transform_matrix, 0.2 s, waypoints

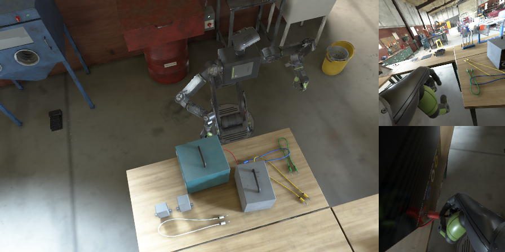R 483 -359 50, 51 38 -77, -11 -86 -50, 0, tips 14 38 105, 19 54 109, 7 45 62, -10 43 55, -22 42 50. L 399 300 335, 34 -24 -91, -91 -33 -26, 15, tips 17 -26 107, 17 -68 108, 6 -43 75, -10 -40 66, -21 -39 60. Base. Camera 1461 -651 2040, -50 8 -86, 25 97 -6
right matrix: 0.854 -0.113 0.507 0.483 -0.340 -0.859 0.381 -0.359 0.393 -0.499 -0.773 0.050; gripper: 0.000; thumb: 0.014 0.038 0.105; index: 0.019 0.054 0.109; middle: 0.007 0.045 0.062; ring: -0.010 0.043 0.055; little: -0.022 0.042 0.050
left matrix: 0.235 -0.910 0.343 0.399 -0.913 -0.327 -0.242 0.300 0.332 -0.256 -0.908 0.335; gripper: 0.015; thumb: 0.017 -0.026 0.107; index: 0.017 -0.068 0.108; middle: 0.006 -0.043 0.075; ring: -0.010 -0.040 0.066; little: -0.021 -0.039 0.060
base: 0.000 0.000 0.000

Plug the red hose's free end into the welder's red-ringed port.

right matrix: 0.851 -0.107 0.514 0.490 -0.339 -0.860 0.383 -0.358 0.401 -0.500 -0.768 0.054; thumb: 0.020 0.055 0.095; index: 0.023 0.036 0.095; middle: 0.007 0.046 0.062; ring: -0.010 0.044 0.055
left matrix: 0.235 -0.909 0.343 0.398 -0.913 -0.328 -0.243 0.300 0.333 -0.256 -0.907 0.336; thumb: 0.018 -0.026 0.107; middle: 0.006 -0.044 0.075; ring: -0.010 -0.041 0.066
